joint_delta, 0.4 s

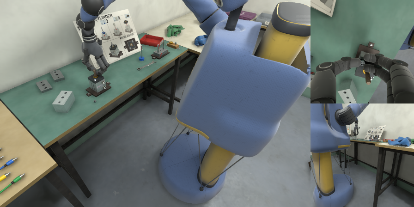R joints 131 -1 -114 102 -57 34 7, 633 215 891, 1 1 -100, -99 -13 -1, 6, tips 0 -15 159, 15 13 160, -15 14 160. Torso joints 443. Base. Camera -19 752 1420, 33 -64 -69, -87 -49 4

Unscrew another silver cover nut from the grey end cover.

R493502510500484495586495t500504497i500495498m500496498
